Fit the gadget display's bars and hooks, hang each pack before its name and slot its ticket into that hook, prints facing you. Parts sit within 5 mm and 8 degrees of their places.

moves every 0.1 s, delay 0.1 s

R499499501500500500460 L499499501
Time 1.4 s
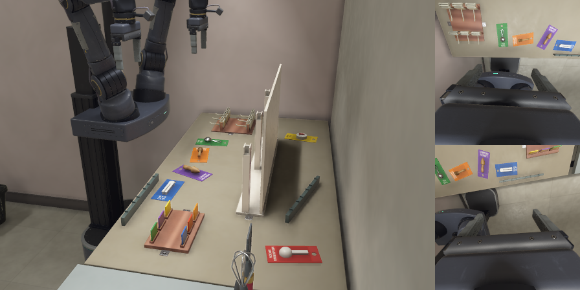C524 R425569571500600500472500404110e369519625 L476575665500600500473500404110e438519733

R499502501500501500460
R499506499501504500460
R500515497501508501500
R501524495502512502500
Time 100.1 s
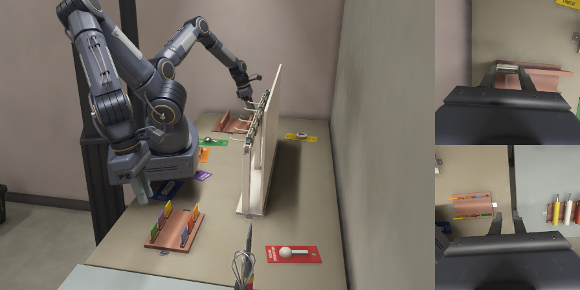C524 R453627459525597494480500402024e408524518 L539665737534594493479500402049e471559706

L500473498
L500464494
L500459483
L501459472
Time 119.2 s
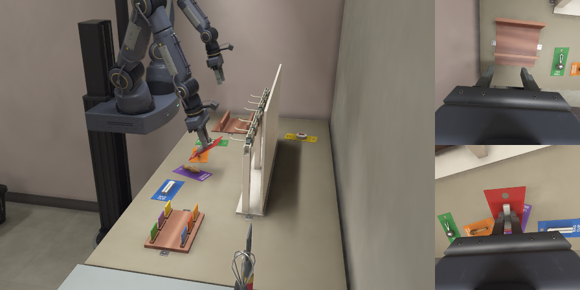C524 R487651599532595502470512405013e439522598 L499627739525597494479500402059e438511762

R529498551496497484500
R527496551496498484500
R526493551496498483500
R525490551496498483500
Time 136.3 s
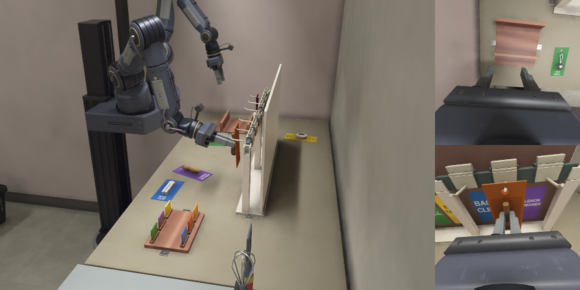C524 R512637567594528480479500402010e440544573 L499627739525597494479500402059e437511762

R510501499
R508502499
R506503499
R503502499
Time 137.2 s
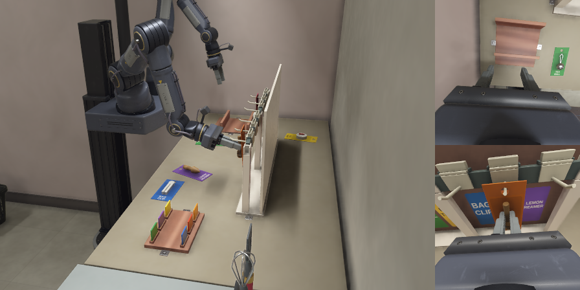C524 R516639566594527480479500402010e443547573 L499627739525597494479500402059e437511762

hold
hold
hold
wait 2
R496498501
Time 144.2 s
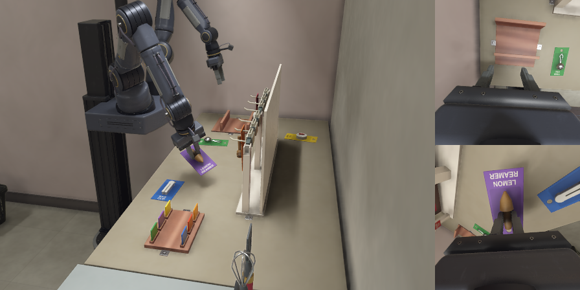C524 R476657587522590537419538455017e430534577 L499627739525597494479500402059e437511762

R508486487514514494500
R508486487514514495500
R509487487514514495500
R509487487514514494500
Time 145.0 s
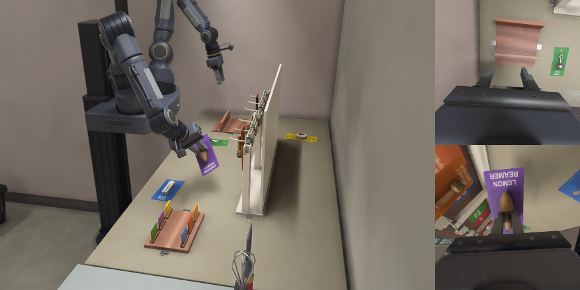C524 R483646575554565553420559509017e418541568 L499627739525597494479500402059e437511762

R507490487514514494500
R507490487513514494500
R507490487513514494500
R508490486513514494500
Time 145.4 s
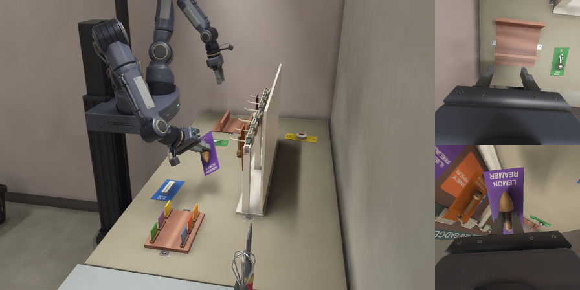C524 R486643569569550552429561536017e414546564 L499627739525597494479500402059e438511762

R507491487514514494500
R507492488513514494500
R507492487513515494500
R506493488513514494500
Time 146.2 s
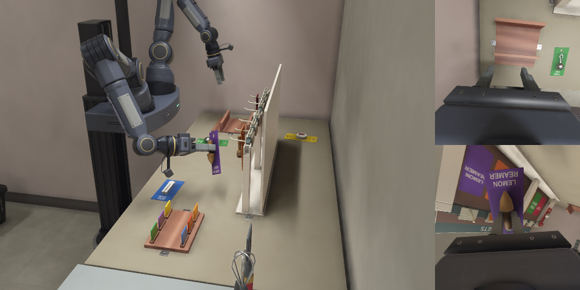C524 R493637558593518532463547580017e406557558 L499627739525597494479500402059e438511762

R505494490513514494500
R505494489513514493500
R505495490513514493500
R505495490513514494500
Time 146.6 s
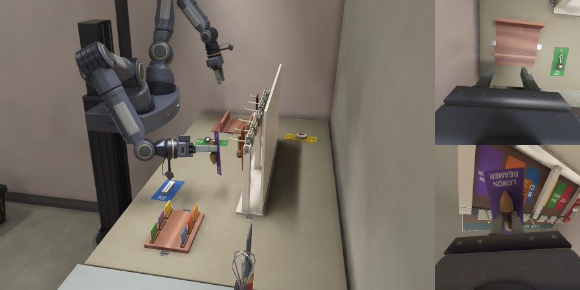C524 R495635553599505515485533593017e402562556 L499627739525597494479500402059e438511762

R504496492514514494500
R503496493513514494500
R503496493512514494500
R504496493512513494500
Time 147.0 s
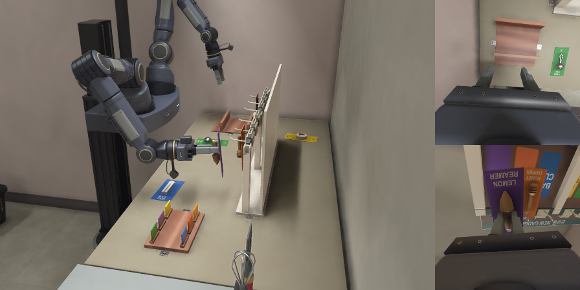C524 R497633549600495494506515599017e399568554 L499627739525597494479500402059e438511762

R507497494510511495500
R509498495507507496500
R512498497503504498500
R512499498
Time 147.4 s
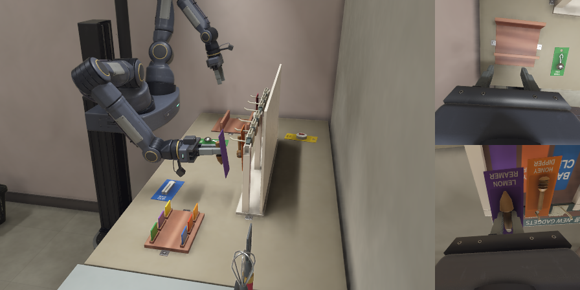C524 R500633546597490480520501598017e399574553 L499627739525597494479500402059e438511762

R507499499
R502499500
hold
hold
hold
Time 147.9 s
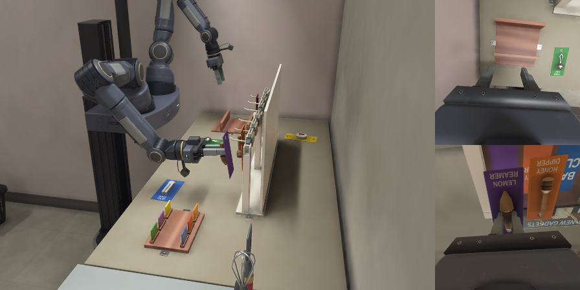C524 R503633546597490479521501598017e401575553 L499627739525597494479500402059e438511762

R502499501501500501500
R505500500
R508501499502499502500
R510502498502499502500
R511502499501500502500
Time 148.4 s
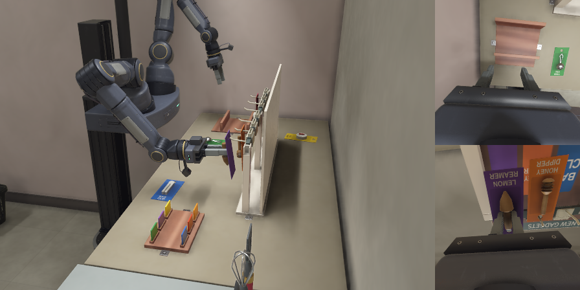C524 R505633545598492479521500598017e402575553 L499627739525597494479500402059e438511762

R511503499
R511502499
R510501498
R509502499
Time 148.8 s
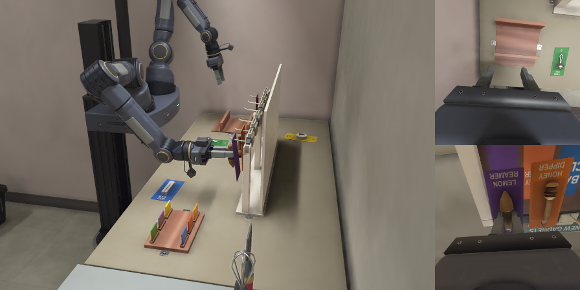C524 R510635545598494479521499598017e406576552 L499627739525597494479500402059e437511762

R507503499
hold
hold
hold
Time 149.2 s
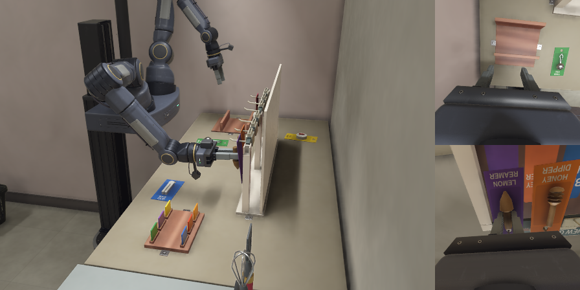C524 R513636544598494479521499598017e408578552 L499627739525597494479500402059e437511762

hold
R499499501500500500520
hold
hold
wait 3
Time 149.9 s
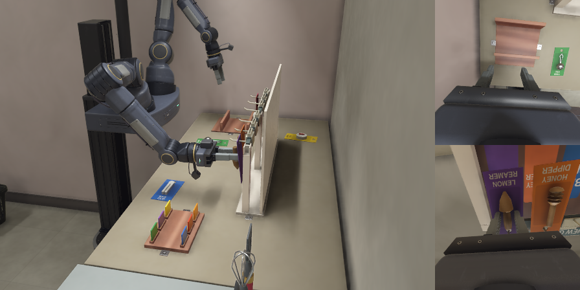C524 R513636544598494479521499598036e408578552 L499627739525597494479500402059e438511762

hold
hold
R496499502
R490499503
R481499505499499500500
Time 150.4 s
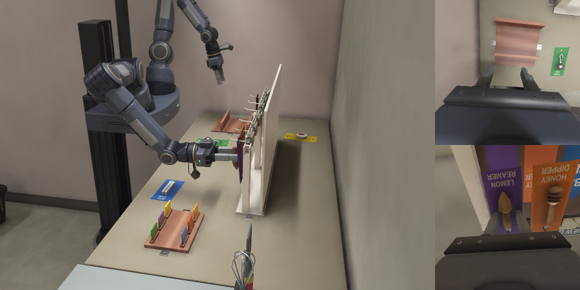C524 R512636544598494479521499598037e408578552 L499627739525597494479500402059e438511762

R473499507498498500500
R473499512497496500519
R480499516494492500500
R486500520491488501500
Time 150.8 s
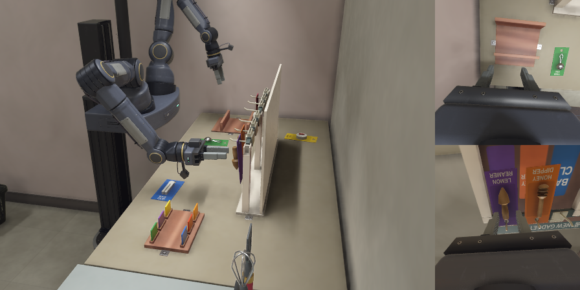C524 R503636548598494484516503599037e402575553 L499627739525597494479500402059e437511762

R490501522490485502500
R491501526489484502500
R491501527488483502500
R491501528488483502500
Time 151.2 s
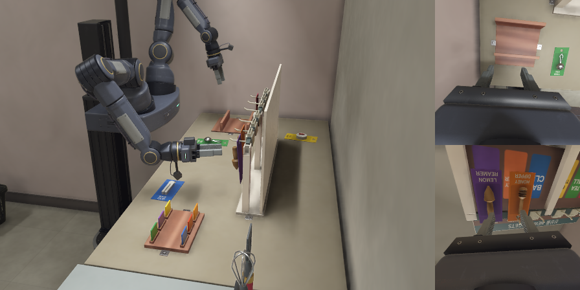C524 R499637557600496505496517598056e401572553 L499627739525597495479500402059e438511762

R492501528488484502500
R493501529488484502500
R493501530488483502500
R493501531489483502500
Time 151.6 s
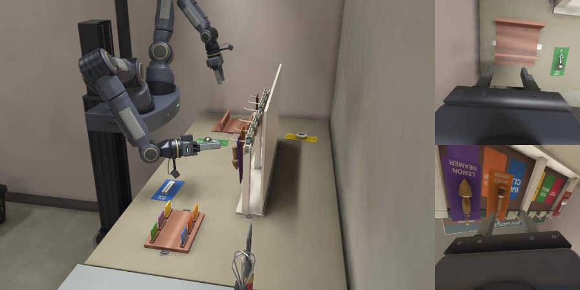C524 R496638569596502529472533590056e404567554 L499627739525597495479500402059e438511762

R493501532489484502500
R494501533488484502500
R494501532488484501500
R494501533489483501500
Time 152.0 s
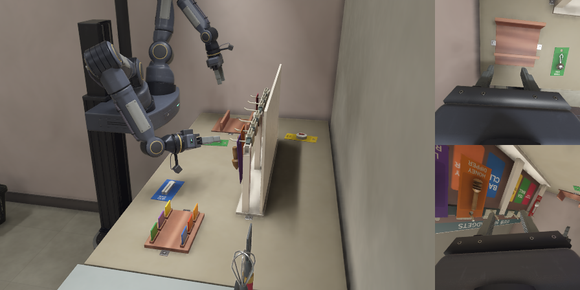C524 R493638582586511549452546574056e408562556 L499627739525597495479500402059e438511762

R494502534489483502500
R495502535488484502500
R495502535488484502500
R495502534488484502500
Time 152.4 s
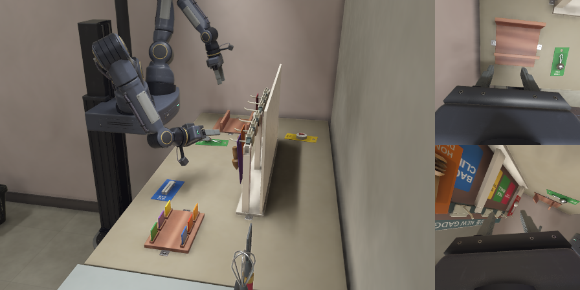C524 R491639596573523565436556553056e414556559 L499627739525597495479500402059e437511762

R495502534488483502500
R495503534488484502500
R496503533489484502500
R496503534489484502500
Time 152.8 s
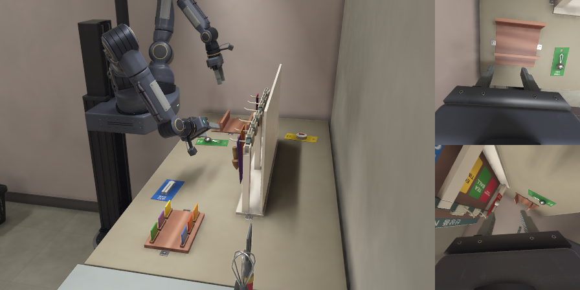C524 R490641610555537575424560526056e421550563 L499627739525597495479500402059e437511762

R496503533488484502500
R495503533488484502500
R495504533488483502500
R496505532488483502500
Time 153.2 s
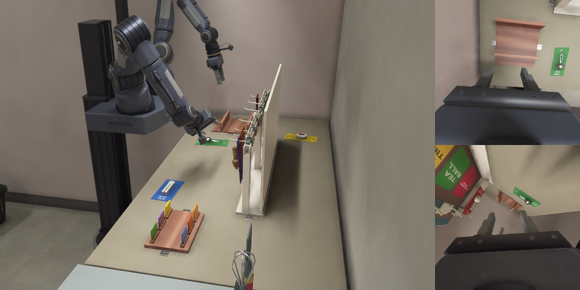C524 R488643624536551578420560497056e430545568 L499627739525597495479500402059e437511762

R497505531489484502500
R497504531488484502500
R496505529488484501500
R496506529488484501500
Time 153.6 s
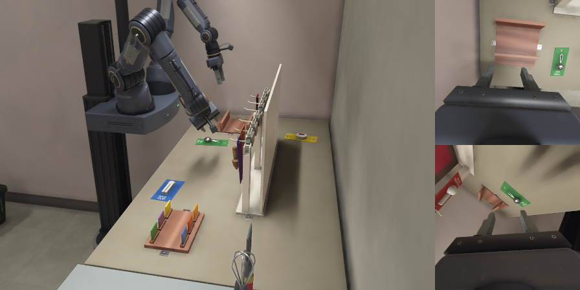C524 R487645636516565574422555469056e440540577 L499627739525597495479500402059e437511762

R497506528489484502500
R497506527489484502500
R497507526488484502500
R497508525488484501500
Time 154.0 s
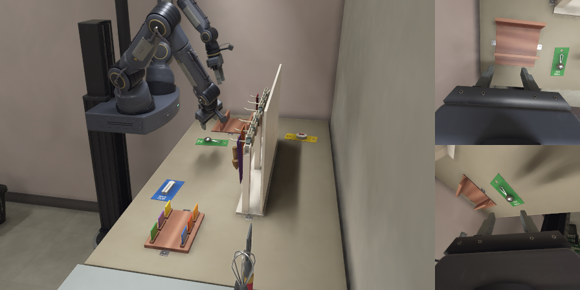C524 R486648648498577564432546443056e451536589 L499627739525597495479500402059e437511762

R497508525488484501500
R497508524488484502500
R497508522488484502500
R497509520488484501500
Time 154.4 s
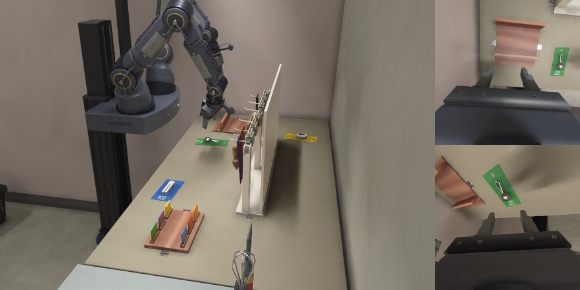C524 R486651658482586548446532422056e462534606 L499627739525597494479500402059e437511762

R497510519488484501500
R496511518488484502500
R497511516488484502500
R497512515489484501500
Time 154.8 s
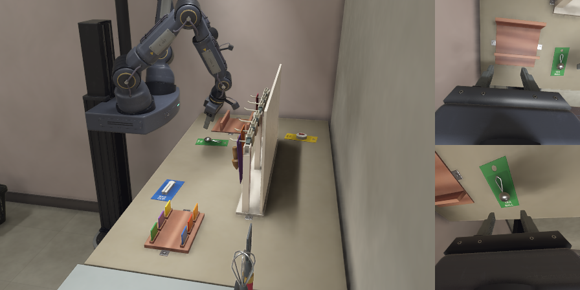C524 R485656666471592527466516407056e469534625 L499627739525597494479500402059e437511762

R497514513489486501500
R497517510491488501500
R499520507494491501500
R499520503497496500500
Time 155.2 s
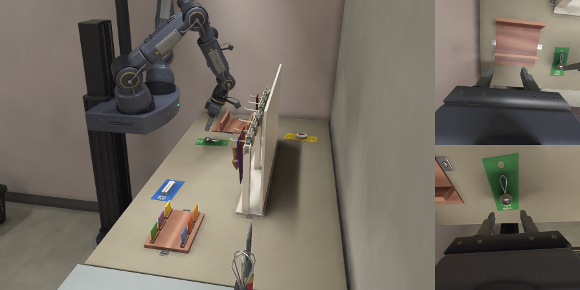C524 R484663671466594507484502401056e473539643 L499627739525597494479500402059e437511762

R499518501
R499513500
hold
hold
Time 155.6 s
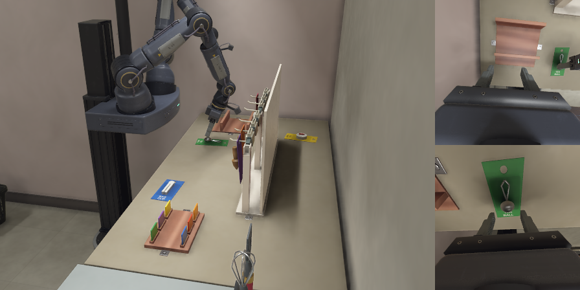C524 R484669672466594505487500401056e476544647 L499627739525597494479500402059e437511762

hold
R498503499500499500500
R498508499
R499514499
R500517499
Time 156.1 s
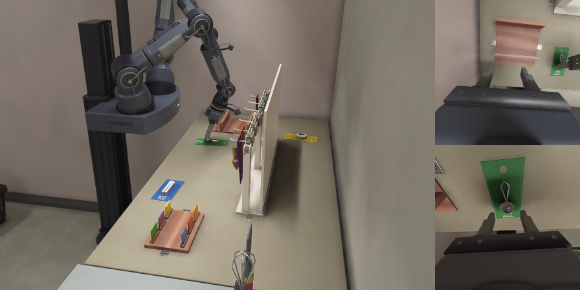C524 R484671672466594504487500401056e477546648 L499627739525597494479500402059e437511762

R499516499
R499511499500500499496
R499505499
R499502499500500500500
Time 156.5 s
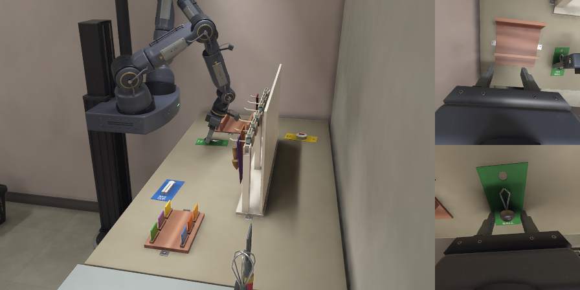C524 R484677672466594504487500401056e480551649 L500627739525597494479500402059e437511762

hold
R499500500500500500496
hold
R499499500500500500496
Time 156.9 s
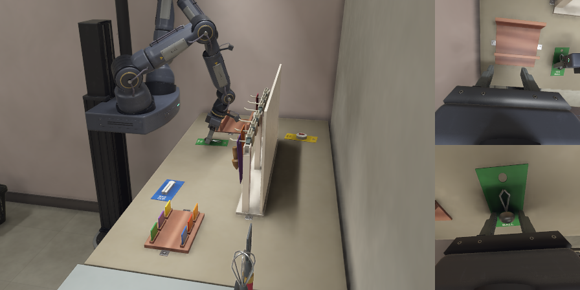C524 R484678672466594504487500401048e480551649 L499627739525597494479500402059e437511762

R499499499
R499500499500500500496
hold
R499499499500500500496
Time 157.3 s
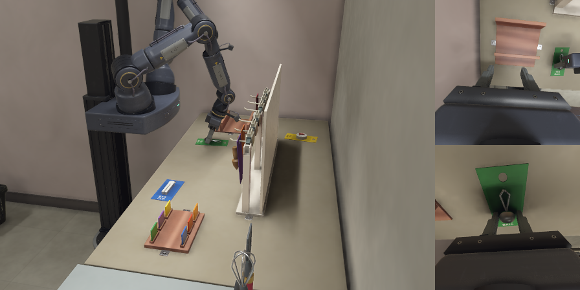C524 R484678672466594504487500401040e480551649 L499627739525597494479500402059e437511762

hold
R499499500500500500496
R499500500
hold
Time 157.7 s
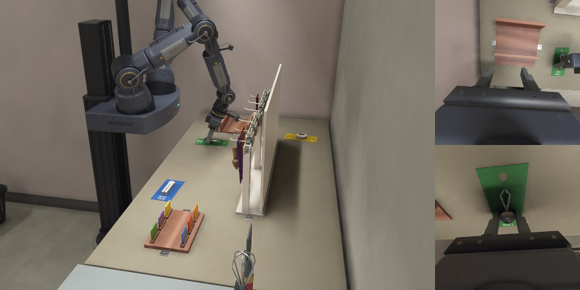C524 R484678672466594504487500401035e480551649 L499627739525597494479500402059e437511762

hold
R499499499501500500496
hold
hold
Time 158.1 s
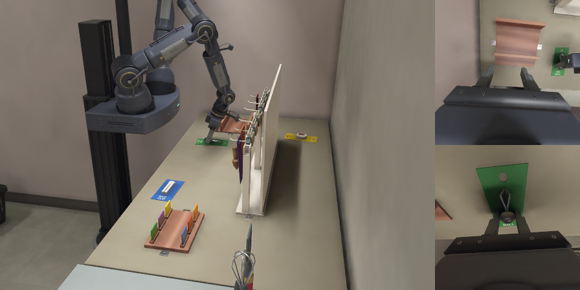C524 R484678672466594505487500401034e480551649 L499627739525597494479500402059e437511762

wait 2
R499493500
R500487499500500499500
R501484497500500497500
R504484494501500494500
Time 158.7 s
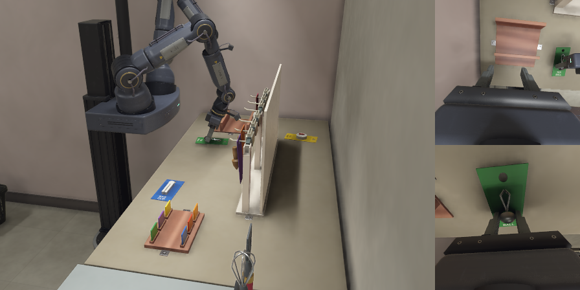C524 R484676672466594505487501401034e479549648 L500627739525597494479500402059e437511762

R508484488503499490500
R511485483504499486500
R513486480504499483500
R514486480504500481500
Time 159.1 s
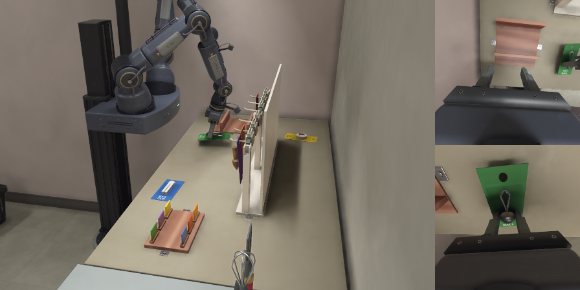C524 R487669667479597508489505401034e474541643 L499627739525597494479500402059e437511762

R515485481504500480500
R515486482503500480500
R515487483502501480500
R514488485502501480500
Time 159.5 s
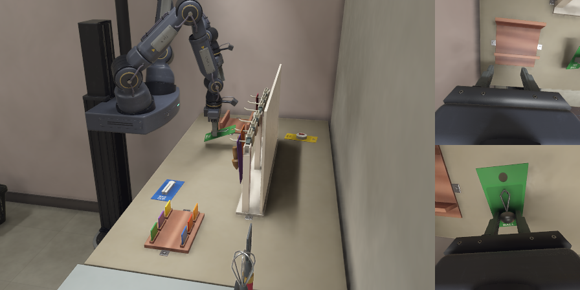C524 R493664659506599513491513401034e468532637 L499627739525597494479500402059e437511762

R514488486501502480500
R513489488500502480500
R513490490499503479500
R513491491498503479500
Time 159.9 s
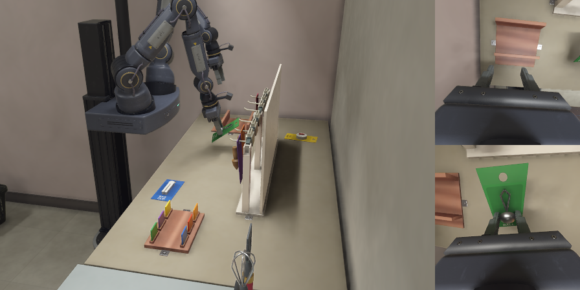C524 R500659654534593514494517402034e464528638 L499627739525597494479500402059e437511762

R513490491497504480500
R513489492496504481500
R513488493495505480500
R512488494495505480500
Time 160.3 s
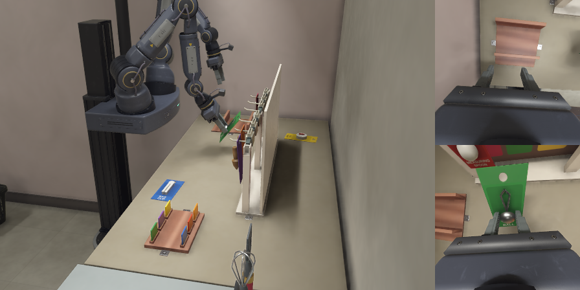C524 R505655650560580508493515401034e464530650 L499627739525597494479500402059e437511762

R512487494494505481500
R512486494494505482500
R512485494493505482500
R512485494493506482500
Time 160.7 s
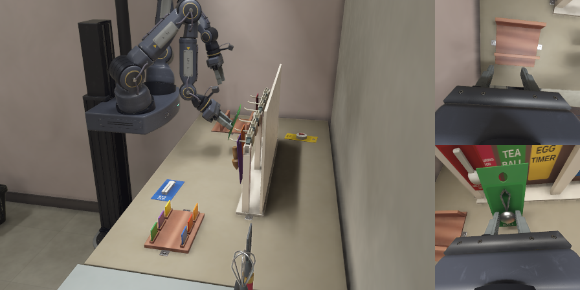C524 R511650648579561497489509401034e466537664 L499627739525597494479500402059e437511762

R512484494493506482500
R512484495493506483500
R512487495494505487500
R513490495496504490500
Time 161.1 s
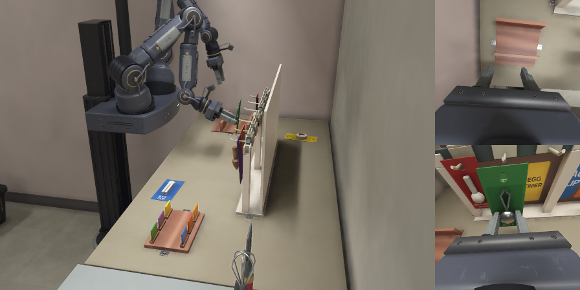C524 R516644645591539485482502402034e466546675 L499627739525597494479500402059e437511762

R513495496498502494500
R512498496
R507499497
hold
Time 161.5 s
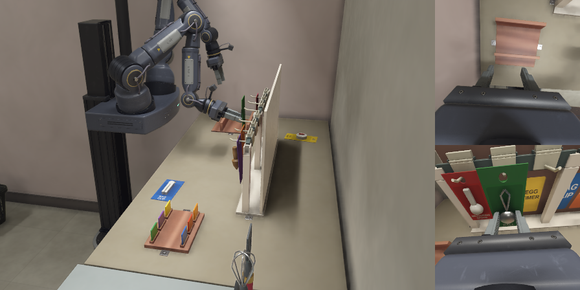C524 R522641644594529480479500402034e467549677 L499627739525597494479500402059e437511762

hold
R502500499500500501500
R506501498
R509502497500500501500e502500498
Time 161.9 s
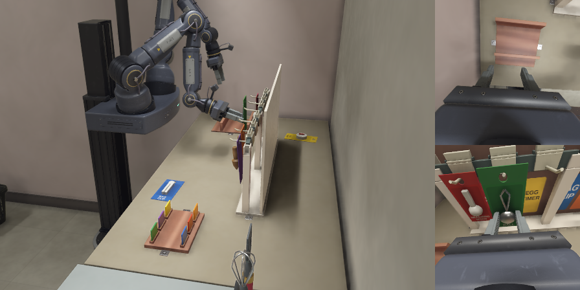C524 R523641644593530480479500402034e467549677 L499627739525597494479500402059e437511762

R510503497500500501500e502501499
R509503497
R510503497
R510502497
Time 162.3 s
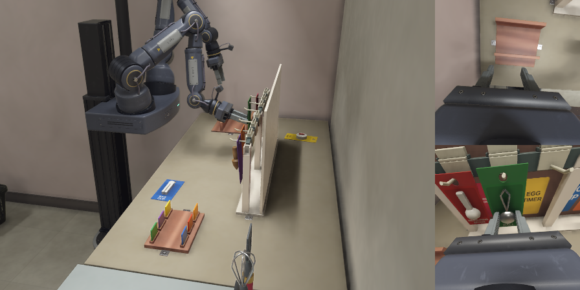C524 R528643643593531480479500402034e468549676 L499627739525597494479500402059e437512762

R510501497
R508502497
R506503498
R503502499
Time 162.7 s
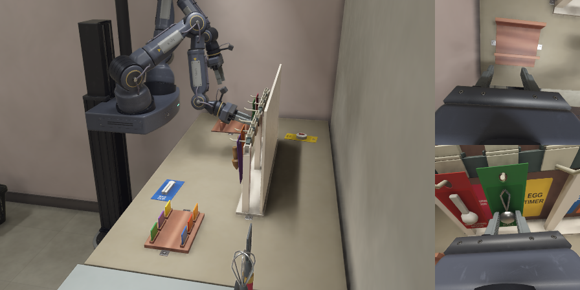C524 R532644642593531480479500402034e470550674 L499627739525597494479500402059e437511762

hold
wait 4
R499499499
hold
hold
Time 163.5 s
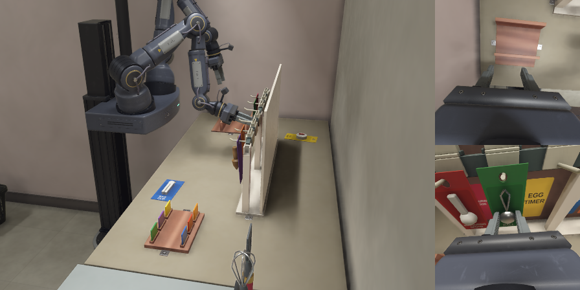C524 R533644641593531480479500402034e471551674 L499627739525597494479500402059e437511762

R499499499501500500520
hold
hold
hold
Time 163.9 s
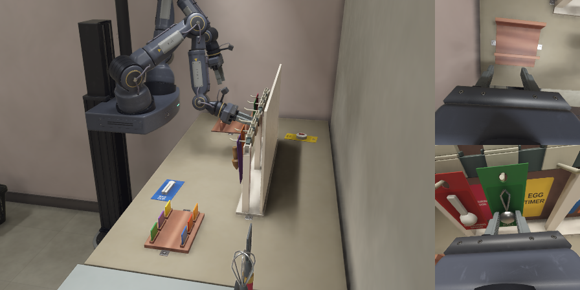C524 R533644641593531480479500402034e471551674 L499627739525597494479500402059e437511762

hold
hold
R495499500
R489497501
